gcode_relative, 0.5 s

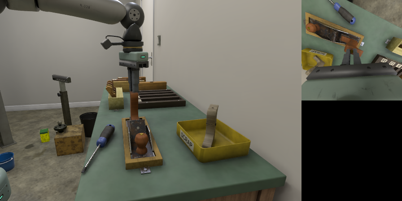R 515 282 149, 0 0 -100, -45 89 0, 9. Camera 464 -307 287, 17 94 -30, 98 -18 0

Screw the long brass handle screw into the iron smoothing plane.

G91 G1 X0.0 Y0.0 Z0.0 A0.1 B0.1 C-1.2 S30.2
